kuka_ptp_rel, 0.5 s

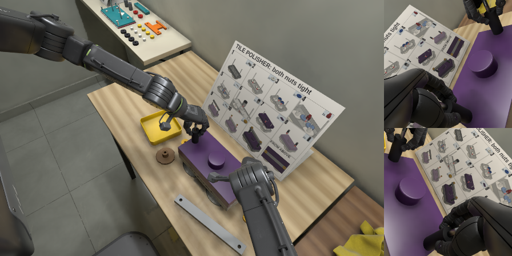R joints 42 37 -80 91 26 -41 41, 502 -97 129, 1 -1 -100, 87 50 0, 16, tips 13 24 104, 20 51 105, 5 53 105, -8 35 47, -18 35 43. L joints 44 39 -82 93 24 -41 44, 496 111 130, 2 2 -100, -87 50 -1, 15, tips 12 -24 105, 20 -50 105, 6 -54 105, -9 -36 47, -18 -35 43. Torso joints 941. Base. Camera 213 -239 724, 38 49 -79, 80 -60 0

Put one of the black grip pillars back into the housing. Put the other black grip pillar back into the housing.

R: PTP_REL {A1 -0.03, A2 -0.10, A3 0.04, A4 -0.12, A5 0.01, A6 -0.04, A7 0.05}
R: GRIP(23.7)
R: SET_thumb({thumb_x -1.1, thumb_y -15.2, thumb_z 2.9})
R: SET_index({index_x 1.4, index_y 10.2, index_z 1.9})
R: SET_middle({middle_x 0.2, middle_y 10.2, middle_z 2.3})
L: PTP_REL {A1 0.14, A2 0.03, A3 -0.12, A4 -0.06, A5 0.34, A6 0.21, A7 -0.36}
L: GRIP(23.4)
L: SET_thumb({thumb_x -0.9, thumb_y 13.4, thumb_z 2.3})
L: SET_index({index_x 0.8, index_y -8.1, index_z 1.2})
L: SET_middle({middle_x 0.3, middle_y -9.8, middle_z 2.4})
